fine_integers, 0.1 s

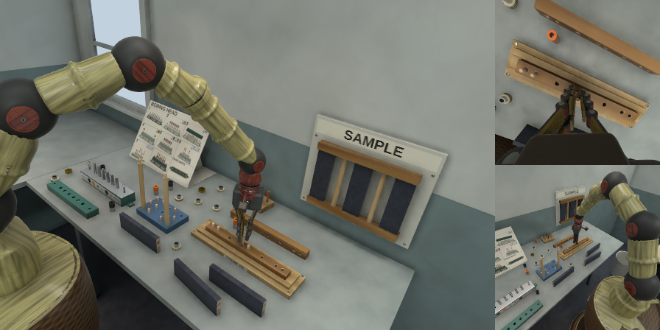R 560 -359 87, 0 0 -100, 28 -96 0, 9. Base. Camera -219 -688 812, 80 35 -48, 44 -89 9
56023,-35867,8741,-31083,-4485,26,883,0,0,0

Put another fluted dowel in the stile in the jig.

56050,-35899,8144,-31078,-4485,24,684,3,4,1
